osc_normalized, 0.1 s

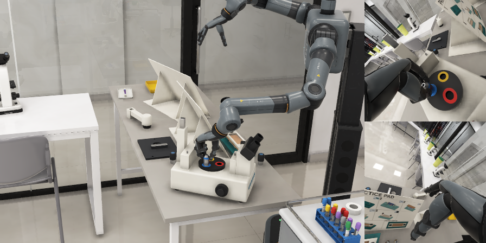R 563 67 493, 0 0 -100, 100 0 0, 96, tips 17 -13 122, 29 106 123, 6 107 125, -18 107 121. L 501 575 153, 0 -1 -100, -91 41 -1, 16, tips 17 -31 123, 25 -62 124, 6 -64 124, -14 -42 57. Base. Camera 279 2343 1059, 17 -90 -39, -98 -19 2

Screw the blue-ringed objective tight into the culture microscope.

[0.000, 0.000, 0.000, 0.000, 0.000, 0.000, -1.00, 0.000, 0.000, 0.000, 0.000, 0.000, 0.000, 0.000, 0.000, 0.000, 0.000, 0.000, 0.000, 0.005, 0.006, 0.001, -0.002, 0.001, 0.033, 0.67, 0.000, 0.014, 0.001, 0.000, -0.013, 0.000, 0.000, -0.013, 0.000, 0.000, 0.000, 0.000, 0.000, 0.000, 0.000]
